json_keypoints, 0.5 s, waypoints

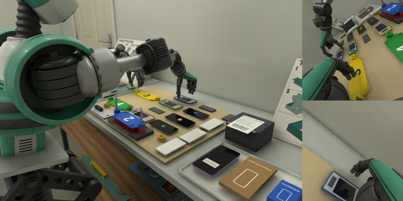R 725 12 51, 1 0 -100, 100 0 1, 75, tips 15 2 124, 24 92 126, 7 92 125, -10 40 66, -21 39 60. L 613 278 66, 2 -18 -98, -14 97 -18, 50, tips 15 -14 124, 24 -80 126, 7 -79 125, -10 -41 66, -21 -39 59. Base. Camera -77 -699 437, 59 72 -37, 77 -64 -3
{"right": {"points": [724.2, 12.5, 170.8, 677.4, 12.0, 50.5, 772.9, 12.3, 51.2], "thumb": [15.4, 1.6, 124.4], "index": [23.6, 92.2, 125.5], "middle": [6.6, 91.9, 125.4], "ring": [-9.9, 40.1, 65.6], "little": [-21.5, 38.8, 59.7]}, "left": {"points": [610.7, 298.9, 184.0, 608.0, 311.9, 59.6, 617.6, 243.4, 72.2], "thumb": [15.1, -14.2, 123.9], "index": [24.2, -79.6, 125.8], "middle": [6.5, -79.5, 125.3], "ring": [-10.0, -40.5, 65.9], "little": [-21.5, -38.8, 59.4]}, "base": [0.0, 0.0, 0.000]}

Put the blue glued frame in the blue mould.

{"right": {"points": [723.8, 12.5, 170.6, 676.7, 12.1, 50.4, 772.0, 12.3, 50.9], "thumb": [15.5, 1.6, 124.4], "index": [23.6, 91.7, 125.4], "middle": [6.5, 92.0, 125.5], "ring": [-9.9, 40.1, 65.7], "little": [-21.1, 38.9, 59.3]}, "left": {"points": [624.2, 310.4, 176.1, 622.6, 324.8, 51.9, 631.7, 255.9, 63.8], "thumb": [15.2, -14.3, 123.9], "index": [24.2, -79.8, 125.8], "middle": [6.0, -79.4, 125.5], "ring": [-9.9, -40.6, 65.7], "little": [-21.2, -38.8, 59.4]}, "base": [0.1, 0.0, 0.000]}
